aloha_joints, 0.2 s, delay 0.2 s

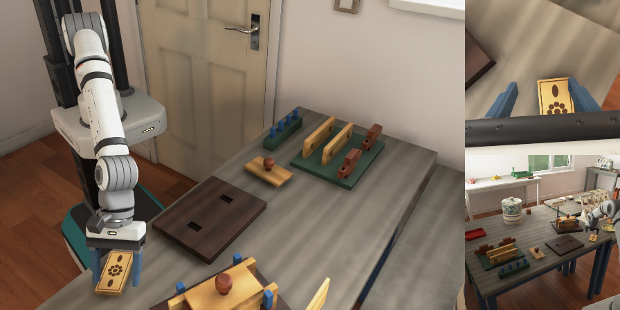R joints 19 48 77 -23 31 43, 745 -284 40, 33 -33 -88, -70 -71 0, 74. Torso joints 409. Base. Camera 1290 -425 723, -62 52 -58, 64 77 0
[0.330, 0.835, 1.350, -0.407, 0.549, 0.755, 0.67, 0.409, 0.000, 0.000, 0.000]

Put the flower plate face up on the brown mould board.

[0.331, 0.800, 1.389, -0.404, 0.542, 0.743, 0.67, 0.409, 0.000, 0.000, 0.000]
